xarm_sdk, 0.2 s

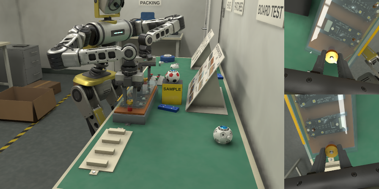R 441 -340 892, 0 0 -100, 91 42 0, 28. L 305 -17 892, 0 0 -100, -82 -58 0, 27. Base. Camera 1067 -1178 1291, -53 78 -33, 83 56 0
right.set_servo_cartesian([440.9, -340.3, 892.3, -179.8, -0.1, 114.8])
right.set_gripper_position(216)
left.set_servo_cartesian([304.6, -17.1, 892.1, 180.0, 0.0, -54.9])
left.set_gripper_position(210)
base.move(0.0, 0.0, 0.0)

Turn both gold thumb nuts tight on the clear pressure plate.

right.set_servo_cartesian([441.7, -339.6, 892.3, -179.9, -0.2, 114.3])
right.set_gripper_position(309)
left.set_servo_cartesian([304.6, -17.1, 892.1, 180.0, 0.1, -54.9])
left.set_gripper_position(311)
